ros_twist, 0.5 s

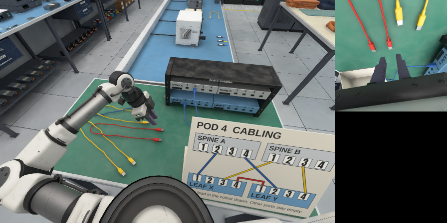R 628 -22 86, -10 -41 -91, 97 -24 1, 24. Base. Head -10 50. Camera 246 -13 590, 63 -11 -77, -18 -98 0

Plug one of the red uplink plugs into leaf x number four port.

twist: {linear: {x: -0.003, y: 0.003, z: -0.025}, angular: {x: 0.00, y: 0.00, z: -0.05}}
gripper: {position: 0.024}
cmd_vel: {linear: {x: 0.000, y: 0.000}, angular: {z: 0.000}}
head: {pan: 0.00, tilt: 0.00}
